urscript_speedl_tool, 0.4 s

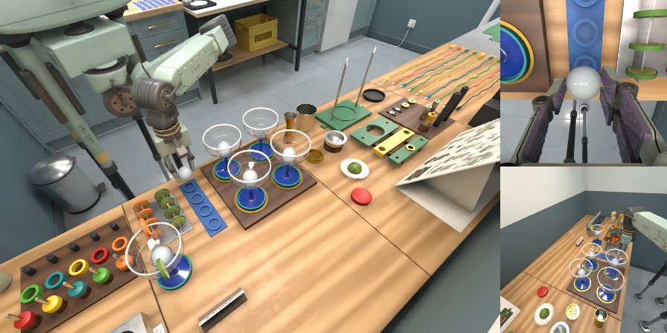R -222 511 456, 0 100 -1, -82 0 -57, 41. Base. Camera 605, -3 74 67, 100 5 0

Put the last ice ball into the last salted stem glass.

speedl(in_tool([0.006, -0.058, -0.228, 0.01, 0.00, 0.11]), a=5)
rq_move(176)
set_base([0.000, 0.000, 0.000])
